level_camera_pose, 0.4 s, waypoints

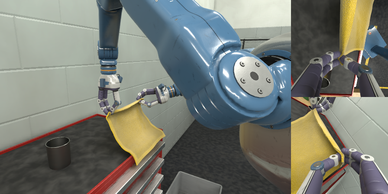R -23 235 853, -95 30 -9, -28 -68 68, 0, tips 0 0 143, 12 12 145, -12 12 145. L -140 226 675, 0 100 1, 87 1 -50, 0, tips 0 9 145, 12 -5 147, -12 -6 146. Camera 389, 0 24 97, 100 -1 0
R494559463405530491472432568000t500500500i500500500m500500500 L465556419500600501587501450000t500500500i500500500m500500500

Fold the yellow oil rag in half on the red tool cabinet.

R494554464405529491472432568000t500521486i500483492m500482492 L465552419500600500587500450000t500474484i500522488m500519490
